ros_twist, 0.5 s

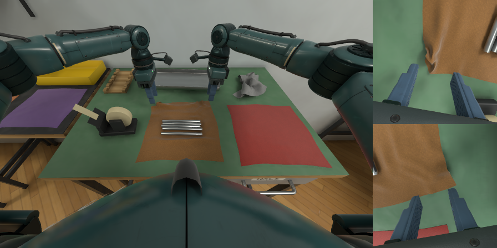R 557 -100 878, -11 7 -99, 99 0 -11, 38. L 544 136 878, -9 -7 -99, -100 1 9, 46. Base. Head 0 50. Camera 106 0 1225, 64 0 -77, 0 -100 0

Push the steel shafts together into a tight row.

right_twist: {linear: {x: -0.103, y: 0.041, z: 0.015}, angular: {x: 0.00, y: -0.09, z: 0.00}}
right_gripper: {position: 0.077}
left_twist: {linear: {x: -0.090, y: -0.040, z: 0.016}, angular: {x: 0.01, y: -0.10, z: 0.00}}
left_gripper: {position: 0.077}
cmd_vel: {linear: {x: 0.000, y: 0.000}, angular: {z: 0.000}}
head: {pan: 0.00, tilt: 0.00}
